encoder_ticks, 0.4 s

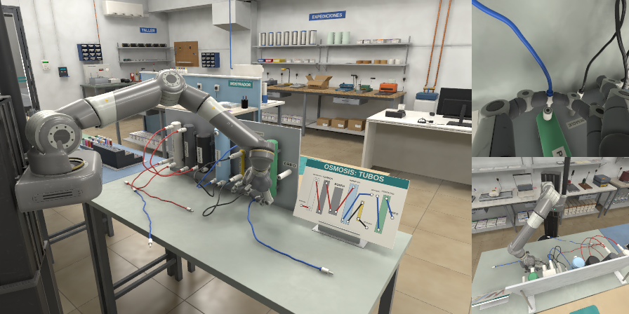R joints -25 72 -44 79 -73 -78 36, 731 95 82, 12 45 -89, -47 81 35, 6, tips 0 -17 157, 30 94 176, 0 13 160, -30 95 176. Torso joints 928. Base. Camera 224 -1013 670, 34 89 -31, 93 -36 -1
1768,2863,1543,2948,1215,1163,2452,6,0,-17,157,30,94,176,0,13,160,-30,95,176,928,0,0,2048

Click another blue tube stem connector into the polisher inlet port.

1768,2873,1545,2927,1215,1175,2467,0,0,-1,147,30,89,178,0,-15,140,-30,89,178,928,0,0,2048
